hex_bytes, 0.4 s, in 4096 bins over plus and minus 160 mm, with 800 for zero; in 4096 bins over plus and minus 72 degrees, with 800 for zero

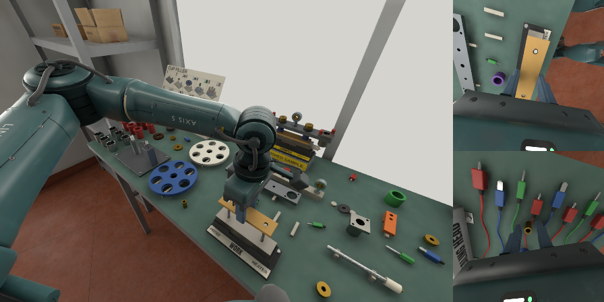R 774 459 -183, 0 100 1, -21 1 -98, 30. L 45 351 244, 0 100 -1, -62 -1 -79, 35. Base. Camera 482, 0 60 80, 100 0 0

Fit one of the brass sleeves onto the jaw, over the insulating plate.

7FF8038058008007FAFFF7FE7FB988800800800FFF800800800
